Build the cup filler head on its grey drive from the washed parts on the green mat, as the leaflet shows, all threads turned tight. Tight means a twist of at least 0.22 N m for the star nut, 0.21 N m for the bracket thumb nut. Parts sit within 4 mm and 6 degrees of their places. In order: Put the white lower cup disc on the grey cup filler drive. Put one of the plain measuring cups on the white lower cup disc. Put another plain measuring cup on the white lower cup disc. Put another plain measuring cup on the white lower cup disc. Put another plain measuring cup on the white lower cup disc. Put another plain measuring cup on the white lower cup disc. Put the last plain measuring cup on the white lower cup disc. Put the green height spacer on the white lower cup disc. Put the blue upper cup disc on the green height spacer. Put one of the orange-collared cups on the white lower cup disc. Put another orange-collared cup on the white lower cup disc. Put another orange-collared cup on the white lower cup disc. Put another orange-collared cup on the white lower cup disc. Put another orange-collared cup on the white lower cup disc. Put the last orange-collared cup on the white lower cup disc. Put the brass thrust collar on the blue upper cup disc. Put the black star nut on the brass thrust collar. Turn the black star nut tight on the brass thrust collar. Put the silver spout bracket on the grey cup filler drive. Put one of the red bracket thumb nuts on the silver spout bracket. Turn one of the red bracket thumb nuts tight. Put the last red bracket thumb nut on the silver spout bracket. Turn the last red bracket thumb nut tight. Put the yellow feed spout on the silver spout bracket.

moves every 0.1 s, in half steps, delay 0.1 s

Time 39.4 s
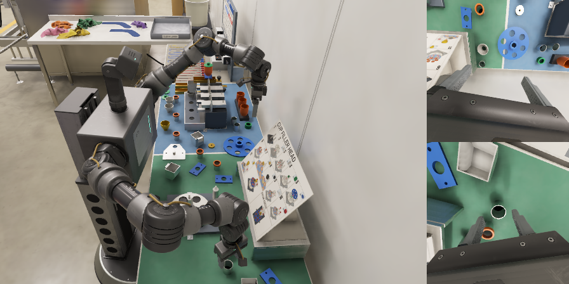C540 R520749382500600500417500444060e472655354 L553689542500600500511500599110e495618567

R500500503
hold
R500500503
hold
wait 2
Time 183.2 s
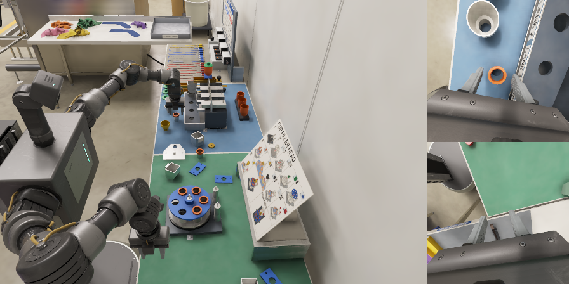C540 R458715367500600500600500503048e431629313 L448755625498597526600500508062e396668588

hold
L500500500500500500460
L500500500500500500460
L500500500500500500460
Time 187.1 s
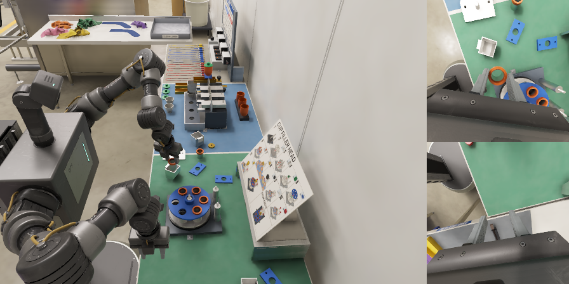C540 R458715367500600500600500503048e431629314 L461722478511596524591500459039e440624512

L535492369500512500500e511506382
L536492371499514498500e504510383
L536494374499514498500e497514384
L534500375499512498500e491520383
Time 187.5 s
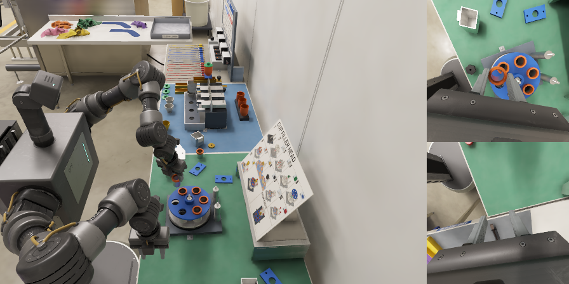C540 R458715366500600500600500503048e431629314 L468721454512597523588501452039e441626493

L530516389499512498500
L526534408499510498500
L517548443
L509548474499502498500
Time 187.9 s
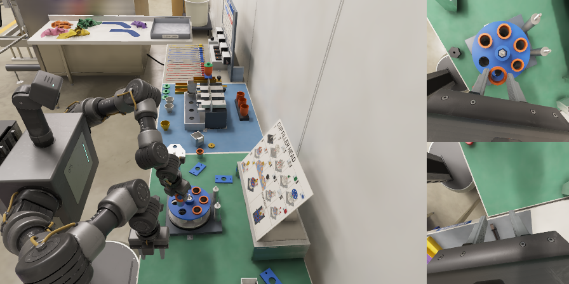C540 R458715366500600500600500503048e431629314 L474727432514597522584500446039e441634468

L505532493
hold
hold
hold
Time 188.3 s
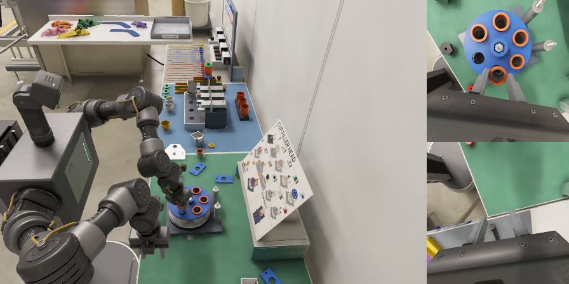C540 R458715367500600500600500503048e431629313 L474731431514597521584500446039e442637467

hold
hold
L500500503
hold
L500500503
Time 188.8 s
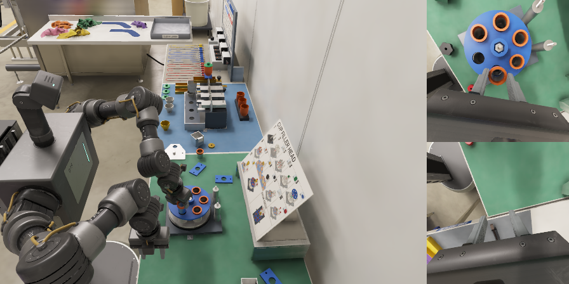C540 R458715366500600500600500503048e431630313 L474731431514597522584500446039e442637468

hold
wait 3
L497502500
L499506498
L499510498
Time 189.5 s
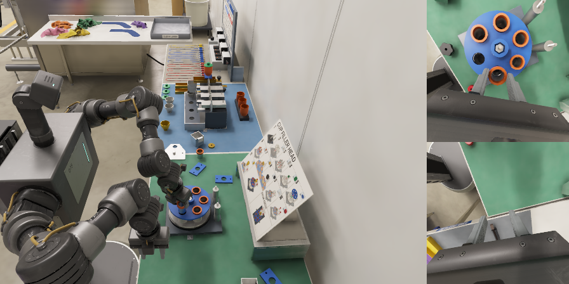C540 R458715366500600500600500503048e431629313 L474732431514597522584500446039e442637468

L500510500
L498510501
L498512501
L498512501
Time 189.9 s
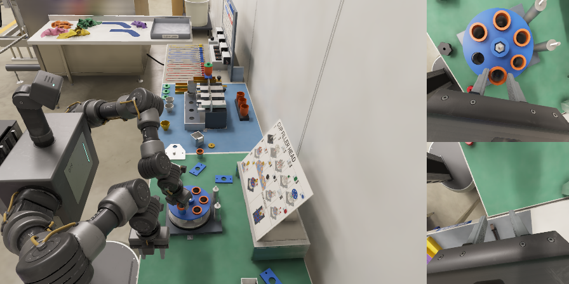C540 R458715366500600500600500503048e431629313 L474734431514597522584500446039e443639467

L500512500
L500512500
L500512500
L500512500
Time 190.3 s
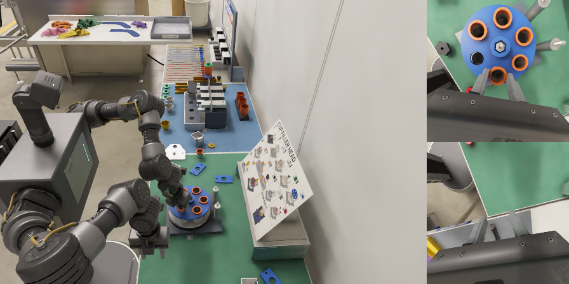C540 R458715366500600500600500503048e431629313 L474736431514597522584500446039e443641467

L500512500
L498512501
L498510501
L500510500
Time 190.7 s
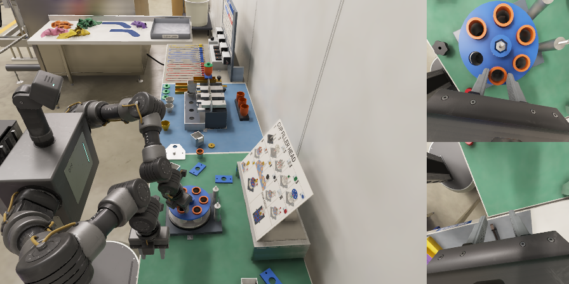C540 R458715366500600500600500503048e431629313 L474739431514597522584500446039e444642467

L500510500
L500512500
L500512500
L498510501
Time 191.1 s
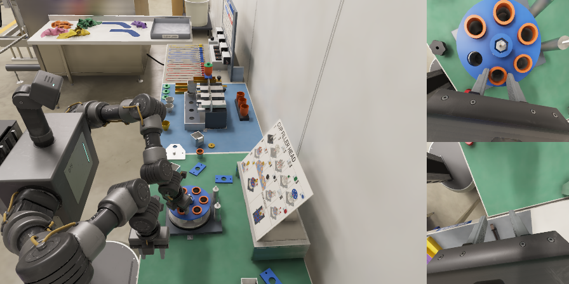C540 R458715366500600500600500503048e431629313 L474741431514597522584500446039e445644467

L498506501
hold
hold
L500500500501500502510
hold
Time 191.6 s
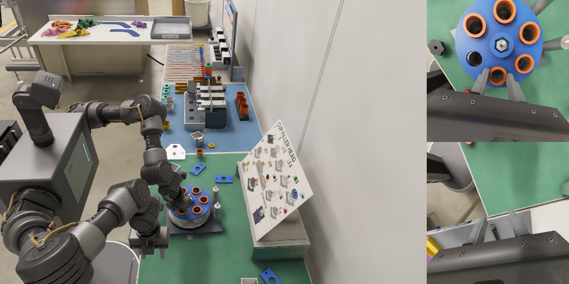C540 R458715366500600500600500503048e431629313 L474742431514597521584500446039e445645467

hold
hold
hold
hold
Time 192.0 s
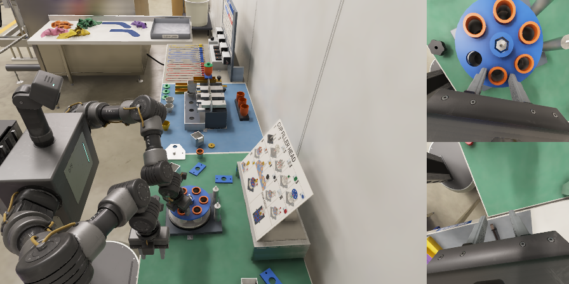C540 R458715366500600500600500503048e431630313 L474742431514597522584500446049e445645466

L500476503
L501450510500500500513e488458516
L503428537497500500500e490440546
L508424567496498501500e496436578
L513448597494496505500e507454605
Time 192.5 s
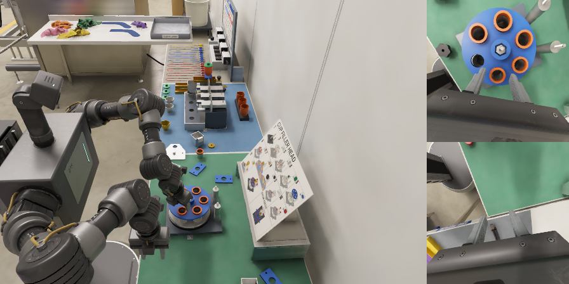C540 R458715366500600500600500503048e431630313 L475734434514597521584500445060e443638470

L515482614492496507500e513476619
L516506622492496507500
L517512623493496504500
L515514624493496504500
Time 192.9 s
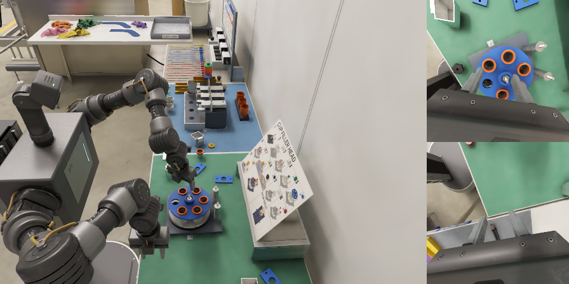C540 R458715367500600500600500503048e431629313 L478728459510598516585500448062e446632500

L513514621494496505500
L514514623494494505500e487506607
L514514623494494505500
L516512622493496504500
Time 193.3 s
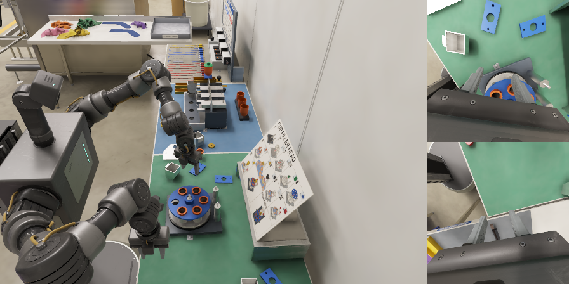C540 R458715367500600500600500503048e431629313 L480731481507599512587500450062e444633518

L516514622493496504500e477534608
L515514624493496504500
L514516623493496504500e472540593
L516516622493496504500e471540583
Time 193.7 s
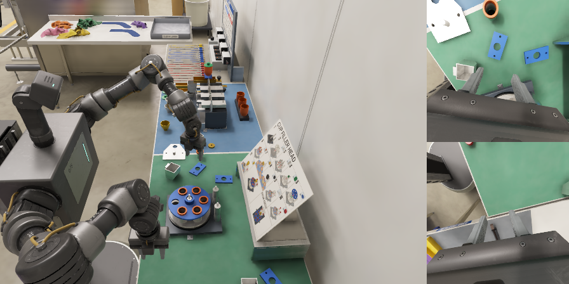C540 R458715366500600500600500503048e431630313 L483734506504600507588500453062e439639539

L516520622493494504500
L515536612494496502500
L512554596497496503500e488558547
L508560562498498501500e499558530
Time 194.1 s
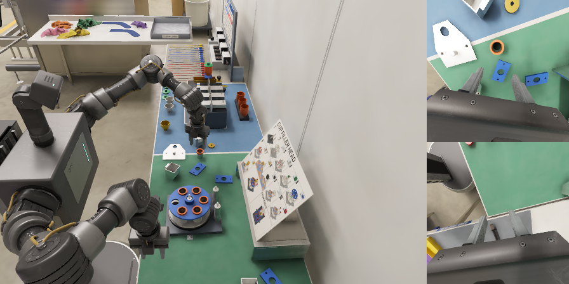C540 R458715367500600500600500503048e431629313 L487740532501600501590500456062e434650556

L503552531498498501500e502544517
L501530507e503518503
hold
hold
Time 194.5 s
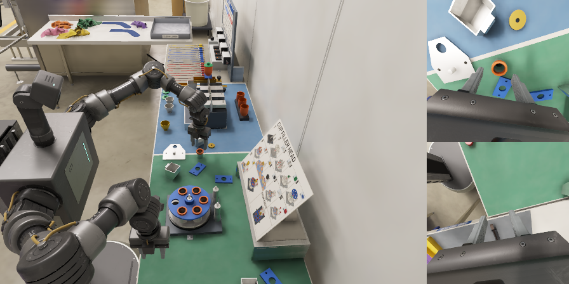C540 R458715367500600500600500503048e431630313 L487749539499600500590500457062e434655558

hold
hold
hold
hold
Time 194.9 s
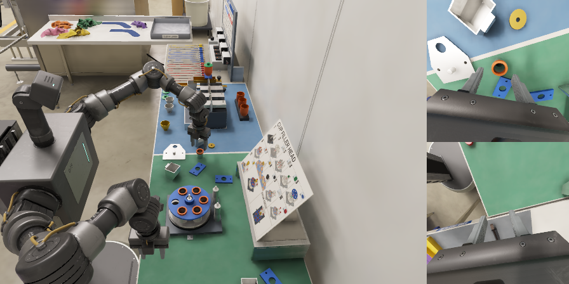C540 R458715367500600500600500503048e431630313 L487749538500600500590500457062e434655558

L500500497
hold
hold
hold
L503516503
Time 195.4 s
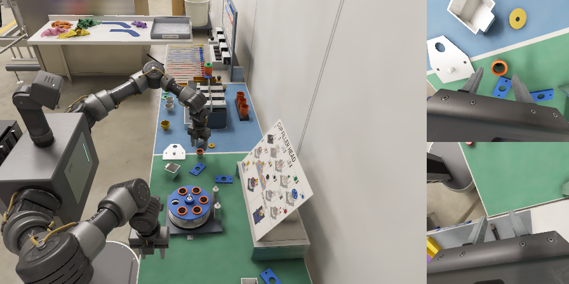C540 R458715367500600500600500503048e431630313 L487749538500600500590500457062e434655558

L507532505
L505540503e508540503
L504534502
L501520502
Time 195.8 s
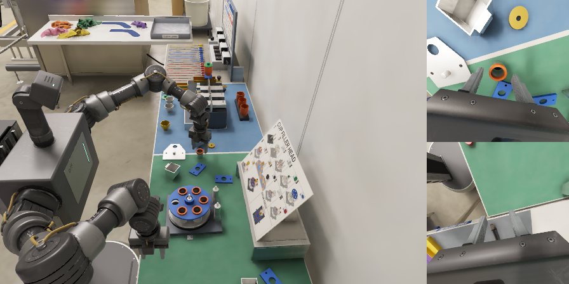C540 R458715367500600500600500503048e431630313 L488755539499600500590500457062e436661558

L500508500
hold
L499500498500500500460
L500500500500500500460
